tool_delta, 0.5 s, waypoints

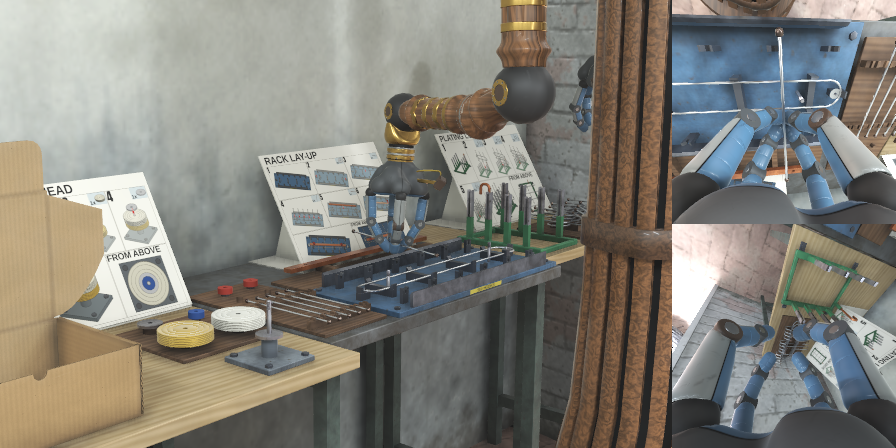R 642 224 2465, -6 95 32, -29 -32 90, 44, tips 0 -32 179, 31 0 178, 0 31 178, -31 0 178. L 123 447 2089, -7 99 -8, 5 -7 -100, 3, tips 0 11 179, 12 1 179, -1 -11 178, -12 -1 178. Base. Camera 1353, 0 19 98, 100 0 0

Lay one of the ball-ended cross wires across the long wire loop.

R500500500500500500499t500499499i500500500m500500500r500500500 L515485496501501500502t500501500i501499501m500499501r499501501 B500500500
